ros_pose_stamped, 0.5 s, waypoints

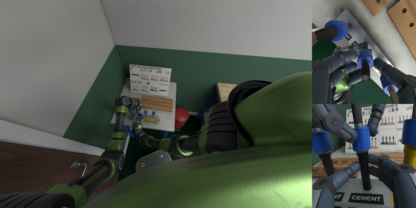R 520 -27 91, 92 -38 0, -38 -92 0, 9, tips 0 -13 145, 12 13 146, -12 13 146. L 526 -27 151, 0 -1 -100, 25 -97 1, 26, tips 0 24 144, 12 -19 145, -12 -19 146. Base. Head -22 60. Camera 95 -26 963, 46 -19 -87, -38 -92 0
right_pose: {position: {x: 0.5202, y: -0.0274, z: 0.0910}, orientation: {x: 0.692, y: -0.137, z: 0.695, w: 0.140}}
right_gripper: {position: 0.0090}
right_thumb: {thumb_x: 0.0000, thumb_y: -0.0131, thumb_z: 0.1449}
right_index: {index_x: 0.0115, index_y: 0.0127, index_z: 0.1456}
right_middle: {middle_x: -0.0115, middle_y: 0.0132, middle_z: 0.1459}
left_pose: {position: {x: 0.5263, y: -0.0270, z: 0.1512}, orientation: {x: 0.992, y: 0.126, z: 0.000, w: 0.005}}
left_gripper: {position: 0.0259}
left_thumb: {thumb_x: 0.0000, thumb_y: 0.0242, thumb_z: 0.1441}
left_index: {index_x: 0.0115, index_y: -0.0189, index_z: 0.1450}
left_middle: {middle_x: -0.0115, middle_y: -0.0186, middle_z: 0.1456}
base: {forward: 0.0000, left: 0.0000, turn_left: 0.000}
head: {pan: -0.392, tilt: 1.044}

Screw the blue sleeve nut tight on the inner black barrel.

right_pose: {position: {x: 0.5202, y: -0.0281, z: 0.0894}, orientation: {x: 0.693, y: -0.137, z: 0.693, w: 0.140}}
right_gripper: {position: 0.0000}
right_thumb: {thumb_x: 0.0000, thumb_y: 0.0156, thumb_z: 0.1293}
right_index: {index_x: 0.0115, index_y: -0.0124, index_z: 0.1325}
right_middle: {middle_x: -0.0115, middle_y: -0.0141, middle_z: 0.1306}
left_pose: {position: {x: 0.5273, y: -0.0317, z: 0.1511}, orientation: {x: 0.949, y: 0.315, z: 0.001, w: 0.010}}
left_gripper: {position: 0.0316}
left_thumb: {thumb_x: 0.0000, thumb_y: 0.0250, thumb_z: 0.1451}
left_index: {index_x: 0.0115, index_y: -0.0245, index_z: 0.1470}
left_middle: {middle_x: -0.0115, middle_y: -0.0232, middle_z: 0.1472}
base: {forward: 0.0000, left: -0.0002, turn_left: 0.000}
head: {pan: -0.389, tilt: 1.042}
